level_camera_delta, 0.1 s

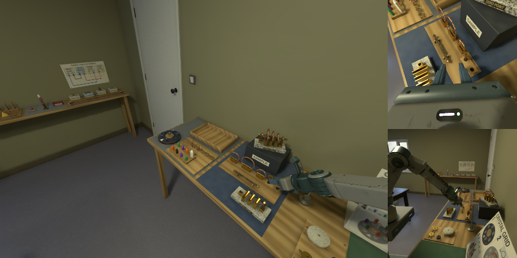R 394 592 474, -22 74 64, 95 1 32, 31. Base. Camera 728, 0 53 85, 100 0 0

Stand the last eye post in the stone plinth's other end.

R520514521500480501500 B500500500
